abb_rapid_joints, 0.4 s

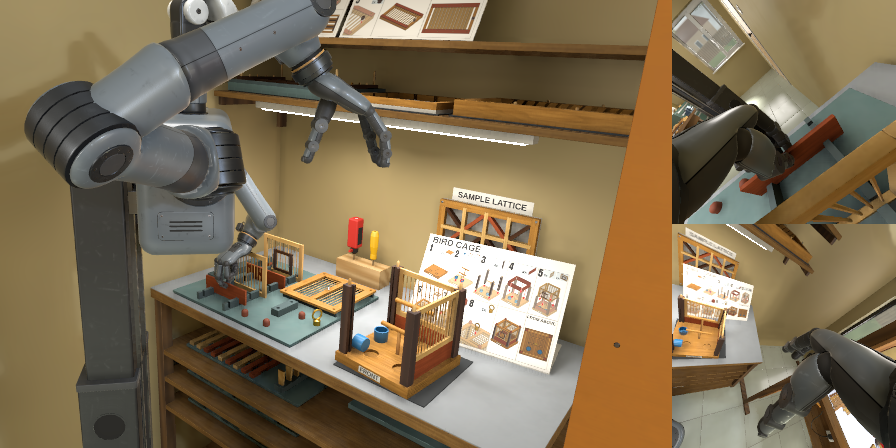R joints 99 138 -52 138 -58 82 -149, 301 -241 1441, 0 0 -100, 100 0 0, 96, tips 17 -13 122, 29 106 123, 6 107 125, -18 107 121. L joints -13 92 -45 98 111 -69 -156, 127 525 899, -6 -4 -100, 81 58 -7, 1, tips 17 -38 123, 24 -56 124, 6 -55 124, -13 -35 62. Torso joints 856. Camera 94 -1092 1588, 22 93 -29, 98 -21 6
T_ROB_R: MoveAbsJ [98.7,138.4,-51.9,138.5,-58.3,81.9,-148.9], vmax, fine, tool0;
T_ROB_R: g_MoveTo 96.0;
T_ROB_R: Set_thumb [16.9,-12.7,121.9];
T_ROB_R: Set_index [29.1,106.0,123.5];
T_ROB_R: Set_middle [5.6,107.0,124.6];
T_ROB_R: Set_ring [-18.0,106.8,121.1];
T_ROB_L: MoveAbsJ [-12.6,92.4,-45.2,97.6,111.3,-68.5,-156.4], vmax, fine, tool0;
T_ROB_L: g_MoveTo 0.6;
T_ROB_L: Set_thumb [17.3,-38.3,122.9];
T_ROB_L: Set_index [24.3,-55.9,124.4];
T_ROB_L: Set_middle [5.6,-54.8,124.1];
T_ROB_L: Set_ring [-12.8,-35.4,62.5];
Set_torso [856.0];

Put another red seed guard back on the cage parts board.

T_ROB_R: MoveAbsJ [98.7,138.3,-51.8,138.5,-58.4,81.9,-148.8], vmax, fine, tool0;
T_ROB_R: Set_thumb [16.8,-12.7,121.9];
T_ROB_R: Set_index [29.1,105.9,123.5];
T_ROB_L: MoveAbsJ [-12.3,91.5,-45.3,96.9,110.7,-68.6,-156.4], vmax, fine, tool0;
T_ROB_L: g_MoveTo 0.0;
T_ROB_L: Set_thumb [21.3,-61.3,112.9];
T_ROB_L: Set_index [23.3,-43.9,119.4];
T_ROB_L: Set_middle [5.6,-42.8,118.1];
T_ROB_L: Set_ring [-12.9,-35.3,62.5];
